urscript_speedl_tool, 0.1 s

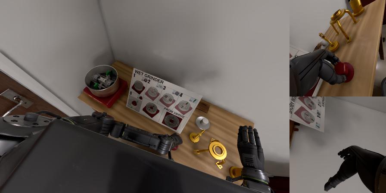R 400 477 90, 69 40 61, -38 -51 77, 81, tips 13 -10 103, 18 89 104, 3 90 105, -11 90 102, -24 88 86. L 178 750 116, 0 100 0, -92 0 -40, 33, tips 13 -16 105, 20 -62 105, 5 -60 105, -8 -34 54, -18 -33 49. Base. Head 19 59. Camera 781, 0 86 52, 100 0 0

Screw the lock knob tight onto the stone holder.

speedl(in_tool([0.000, 0.000, 0.000, 0.00, 0.00, 0.00]), a=5) # right
rq_move(0) # right
set_thumb([0.000, 0.000, 0.000]) # right
set_index([0.000, 0.000, 0.000]) # right
set_middle([0.000, 0.000, 0.000]) # right
set_ring([0.000, 0.000, 0.000]) # right
set_little([0.000, 0.000, 0.000]) # right
speedl(in_tool([-0.007, 0.010, -0.035, 0.07, 0.03, -0.09]), a=5) # left
rq_move(201) # left
set_thumb([0.002, -0.014, 0.000]) # left
set_index([-0.008, 0.019, 0.001]) # left
set_middle([-0.004, 0.010, -0.002]) # left
set_ring([0.000, 0.000, 0.000]) # left
set_little([0.001, -0.005, -0.009]) # left
set_base([0.000, 0.000, 0.00])
set_head([0.00, 0.00])
